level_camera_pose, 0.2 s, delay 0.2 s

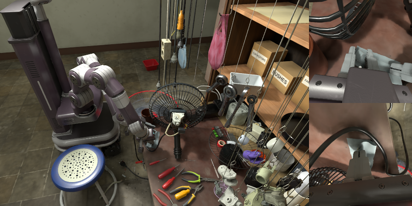R -15 881 719, 31 89 33, -95 31 5, 2. L -7 876 806, 84 54 8, 9 1 -100, 24. Camera 915, 0 64 77, 100 0 0
R496720430531589533405531505002 L498719451584554508509501400024

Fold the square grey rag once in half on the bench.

R496720430531589533405531505000 L498717452584554508509501400027
